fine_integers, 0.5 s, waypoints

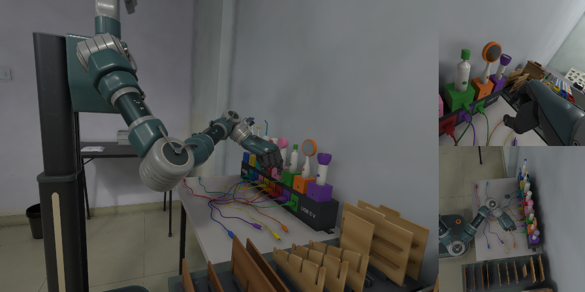R 561 -259 165, 35 -13 -93, 43 -86 28, 13, tips 15 27 124, 16 67 126, 6 43 74, -10 40 66, -21 39 59. Base. Camera 153 -820 355, 35 92 -17, 94 -34 6
56071,-25884,16475,28003,7123,4675,1280,1508,2731,12393,1558,6705,12589,630,4316,7429,-982,4024,6576,-2146,3892,5928,0,0,0

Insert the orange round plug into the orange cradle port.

55818,-31125,16091,26099,9965,869,1247,1519,2720,12396,1550,6681,12584,615,4342,7378,-990,4000,6563,-2123,3893,5929,-1,0,0
